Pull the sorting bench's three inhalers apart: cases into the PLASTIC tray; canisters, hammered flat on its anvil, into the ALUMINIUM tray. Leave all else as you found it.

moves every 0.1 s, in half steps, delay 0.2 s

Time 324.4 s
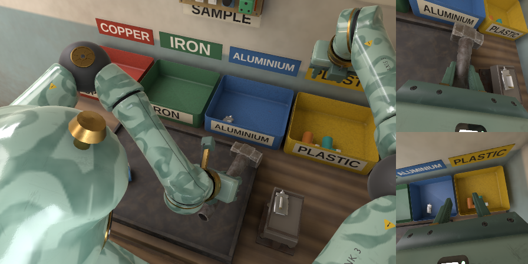C550 R579618393515587547596500470048e566582295 L522661346548570554583483447029e451585360

L491532506518486506500
L494528502513492503500
L496520501
L498514501507500504511
L498506499
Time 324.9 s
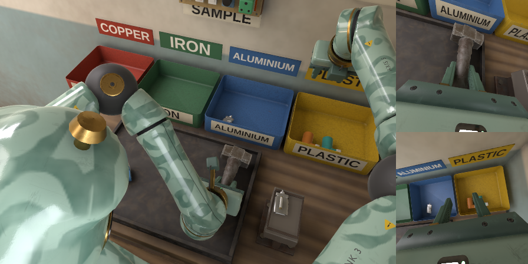C550 R579618393515587548596500470048e566582295 L520671348532564570592497461029e463590350

hold
hold
hold
hold
hold
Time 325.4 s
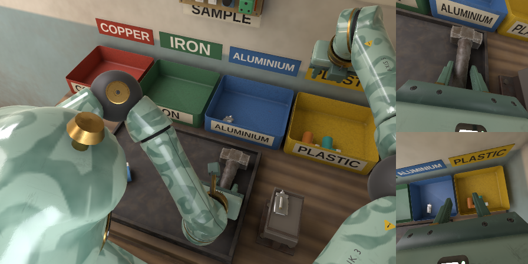C550 R579618393515587548596500470048e566582295 L520673348531562572592500461040e464591349

hold
L500500500
L501502502
L501504504
hold
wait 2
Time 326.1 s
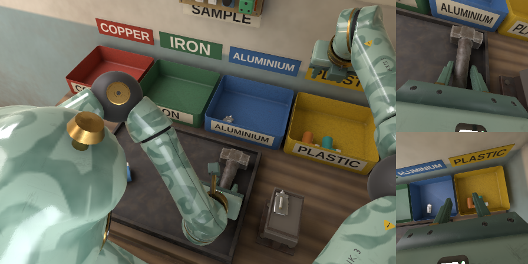C550 R579617393515587548596500470048e566582295 L520673349531562572592500461040e464592349

L498484494
L496464486500500500503
L501444473498506501500
L511432462495514503505
L520438459492522508500
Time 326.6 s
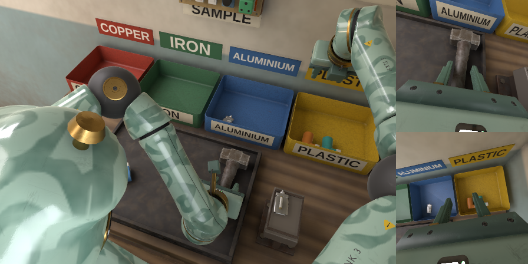C550 R579618393515587548596500470048e566582295 L520669347531563571592500460043e464589349

L528452464490530509506
L534460464488532509500
L539460461486532510507
L546462457488532509500
L551464451488534509507
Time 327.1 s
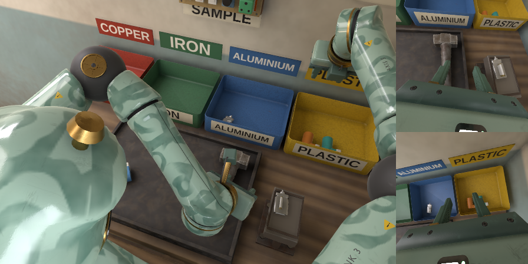C550 R578618393515587548596500470048e566582295 L527654336542572556579502439061e459580350

L558468447488534509500
L562470446490532509504
L552474455491526506500
L537482467495518503500
L518490483
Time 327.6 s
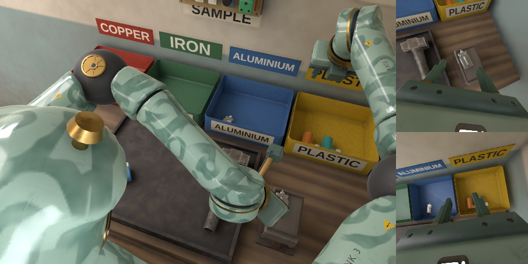C550 R579617393515587548596500470048e566582295 L543645323548581534557501418072e461580349

hold
hold
hold
hold
L503512505500498500500
L507526512498494501496
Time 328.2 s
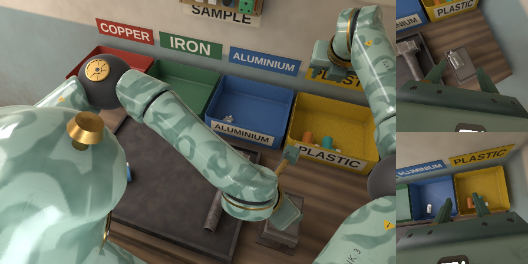C550 R579617393515587548596500471048e566582295 L546644320549582530552500415072e463581346

L513538517498490501500
L516546523500490500500
L513544517500492500500
L509534512
L506522507500498500500
